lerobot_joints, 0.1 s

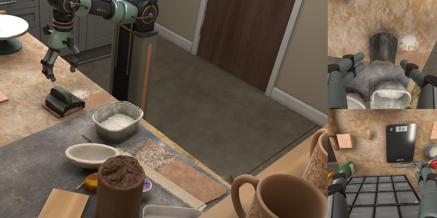R joints 55 0 57 0 -112 -90, 656 -238 302, 0 0 -100, 0 100 0, 126, tips 0 -75 146, 12 74 147, -12 74 147. L joints -4 -2 114 -2 -108 6, 397 233 131, 3 1 -100, -99 -13 -3, 69, tips 0 44 145, 12 -42 146, -12 -43 146. Torso joints 919. Camera 1003 1204 786, -63 -54 -56, -71 69 14
{"right_j1.pos": 54.9, "right_j2.pos": 0.0, "right_j3.pos": 57.0, "right_j4.pos": -0.1, "right_j5.pos": -111.9, "right_j6.pos": -90.0, "right_grip.pos": 100, "right_thumb_x.pos": 0.0, "right_thumb_y.pos": -74.9, "right_thumb_z.pos": 145.6, "right_index_x.pos": 11.5, "right_index_y.pos": 73.6, "right_index_z.pos": 146.7, "right_middle_x.pos": -11.5, "right_middle_y.pos": 73.6, "right_middle_z.pos": 146.7, "left_j1.pos": -3.5, "left_j2.pos": -1.6, "left_j3.pos": 113.5, "left_j4.pos": -2.1, "left_j5.pos": -108.0, "left_j6.pos": 6.4, "left_grip.pos": 55, "left_thumb_x.pos": 0.0, "left_thumb_y.pos": 43.9, "left_thumb_z.pos": 145.2, "left_index_x.pos": 11.5, "left_index_y.pos": -42.4, "left_index_z.pos": 146.4, "left_middle_x.pos": -11.5, "left_middle_y.pos": -42.5, "left_middle_z.pos": 146.5, "t1.pos": 919.2}

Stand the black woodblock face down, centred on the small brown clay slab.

{"right_j1.pos": 54.9, "right_j2.pos": 0.0, "right_j3.pos": 57.0, "right_j4.pos": -0.1, "right_j5.pos": -111.9, "right_j6.pos": -90.0, "right_grip.pos": 100, "right_thumb_x.pos": 0.0, "right_thumb_y.pos": -74.9, "right_thumb_z.pos": 145.6, "right_index_x.pos": 11.5, "right_index_y.pos": 73.6, "right_index_z.pos": 146.8, "right_middle_x.pos": -11.5, "right_middle_y.pos": 73.6, "right_middle_z.pos": 146.8, "left_j1.pos": -3.3, "left_j2.pos": -1.5, "left_j3.pos": 114.1, "left_j4.pos": -2.0, "left_j5.pos": -109.0, "left_j6.pos": 6.4, "left_grip.pos": 55, "left_thumb_x.pos": 0.0, "left_thumb_y.pos": 43.7, "left_thumb_z.pos": 145.1, "left_index_x.pos": 11.5, "left_index_y.pos": -42.8, "left_index_z.pos": 146.4, "left_middle_x.pos": -11.5, "left_middle_y.pos": -42.9, "left_middle_z.pos": 146.5, "t1.pos": 919.2}
